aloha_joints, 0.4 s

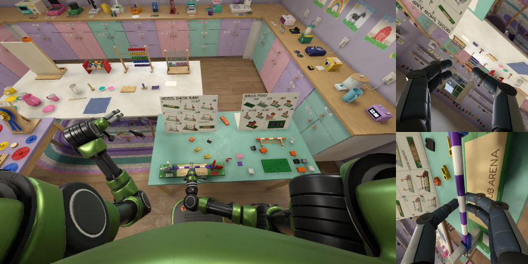R joints -74 -16 92 91 73 104, 358 25 845, 71 1 -71, -71 -1 -71, 9, tips 0 -13 145, 12 13 146, -12 13 146. L joints 31 4 134 0 -92 -79, 543 398 1164, 87 -21 -44, -8 83 -55, 36, tips 0 27 146, 12 -26 147, -12 -26 146. Torso joints 703. Base. Head -2 58. Camera 101 -2 1694, 53 -2 -85, -4 -100 0
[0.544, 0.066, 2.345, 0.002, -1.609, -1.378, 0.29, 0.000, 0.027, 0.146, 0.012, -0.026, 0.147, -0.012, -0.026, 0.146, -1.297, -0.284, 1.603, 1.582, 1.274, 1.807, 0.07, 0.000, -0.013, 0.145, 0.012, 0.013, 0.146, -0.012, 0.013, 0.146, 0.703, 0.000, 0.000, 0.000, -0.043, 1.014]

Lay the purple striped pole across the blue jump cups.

[0.503, 0.014, 2.337, 0.040, -1.637, -1.256, 0.29, 0.000, 0.027, 0.146, 0.012, -0.027, 0.146, -0.012, -0.026, 0.146, -1.298, -0.285, 1.603, 1.582, 1.275, 1.807, 0.08, 0.000, -0.014, 0.145, 0.012, 0.014, 0.146, -0.012, 0.014, 0.146, 0.703, 0.000, 0.000, 0.000, -0.046, 1.014]
